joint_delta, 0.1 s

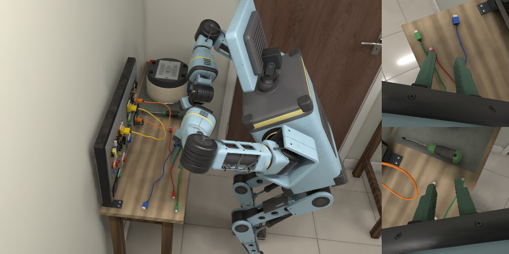R joints 145 18 -110 122 86 -102 154, 445 -139 151, 35 -48 -81, -82 -58 0, 29. L joints 146 28 -112 129 -97 102 -28, 441 196 150, 34 49 -80, 82 -57 0, 29. Torso joints 315. Base. Camera 372 1161 1248, 2 -73 -68, -99 -9 7

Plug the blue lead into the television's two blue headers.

R493495496497494502505500 L499502499501498499501500 B500500500
